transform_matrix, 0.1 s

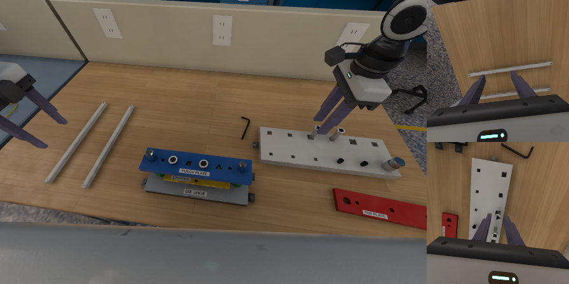R 455 -294 90, 0 0 -100, 100 -10 0, 38. L 400 462 88, 0 0 -100, 99 -10 0, 73. Camera 141 3 449, 56 2 -83, 4 -100 0
right matrix: 0.099 0.995 -0.004 0.455 0.995 -0.099 0.001 -0.294 0.001 -0.004 -1.000 0.090; gripper: 0.038
left matrix: 0.105 0.995 0.000 0.400 0.995 -0.105 -0.002 0.462 -0.002 0.000 -1.000 0.088; gripper: 0.073

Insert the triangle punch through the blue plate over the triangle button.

right matrix: 0.098 0.995 0.000 0.456 0.995 -0.098 -0.005 -0.295 -0.005 0.000 -1.000 0.077
left matrix: 0.105 0.995 0.000 0.400 0.995 -0.105 -0.001 0.462 -0.001 0.000 -1.000 0.088
